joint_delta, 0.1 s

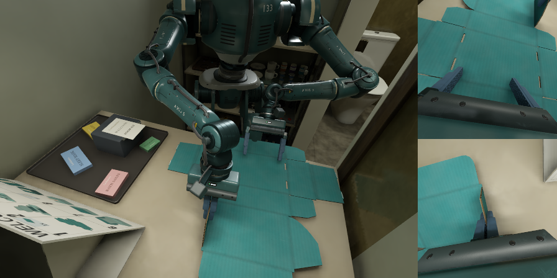R joints 77 17 -83 53 65 -76 54, 653 -159 51, 26 -9 -96, -28 -96 1, 2. L joints 61 32 -96 121 15 -77 83, 430 39 18, 66 -19 -73, -28 -96 0, 105. Torso joints 386. Base. Camera 913 -196 529, -74 8 -67, 7 100 4

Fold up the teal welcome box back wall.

R527566462676445497619498 L497502493484513524488501 T499 B500500500
